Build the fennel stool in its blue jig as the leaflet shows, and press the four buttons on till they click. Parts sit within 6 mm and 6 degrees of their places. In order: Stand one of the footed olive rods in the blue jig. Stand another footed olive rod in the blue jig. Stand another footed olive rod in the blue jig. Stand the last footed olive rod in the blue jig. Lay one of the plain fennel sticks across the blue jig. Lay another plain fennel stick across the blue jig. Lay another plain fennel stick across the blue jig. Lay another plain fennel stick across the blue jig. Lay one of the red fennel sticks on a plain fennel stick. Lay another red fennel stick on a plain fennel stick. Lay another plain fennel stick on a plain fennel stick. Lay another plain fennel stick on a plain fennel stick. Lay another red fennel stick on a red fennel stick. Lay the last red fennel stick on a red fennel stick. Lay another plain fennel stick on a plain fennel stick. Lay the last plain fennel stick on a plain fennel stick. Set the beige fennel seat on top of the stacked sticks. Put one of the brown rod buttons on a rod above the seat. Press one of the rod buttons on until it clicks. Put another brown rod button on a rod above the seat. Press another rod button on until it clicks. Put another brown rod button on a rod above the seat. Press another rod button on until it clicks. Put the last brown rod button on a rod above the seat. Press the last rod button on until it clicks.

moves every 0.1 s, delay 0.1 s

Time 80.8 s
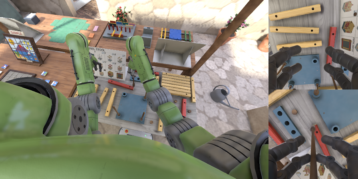C564 R499651359501600501434501425027t519478646i518522646m482510643r482489643e529608291 L432643355500600500531500595042t518529647i518471647m482471646r482529647e448605283

R465502466
R470502471
R476503475
R482503481
R487503486
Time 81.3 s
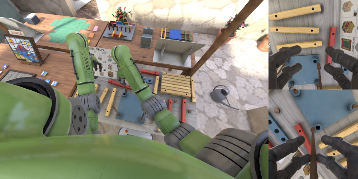C564 R483652344501600500434501425027t519478646i518522646m482510643r482489643e523611282 L432643355500600500531500595042t518529647i518471647m482471646r482529647e448605283

R493502491
R497501495
hold
hold
hold
R501500498
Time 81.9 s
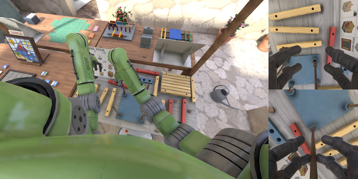C564 R480653341501600500434500425027t519478646i518522646m482510643r482489643e521612280 L432643355500600500531500595042t518529647i518471647m482471646r482529647e448605283

R500501498
hold
R499500499
R500500499
R500501499
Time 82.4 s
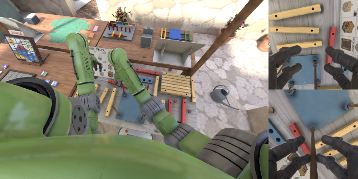C564 R479654341501600500434500425027t519478646i518522646m482510643r482489643e521613280 L432643355500600500531500595042t518529647i518471647m482471646r482529647e448605283

R500501499
R500502499
R501502498
R501502498
hold
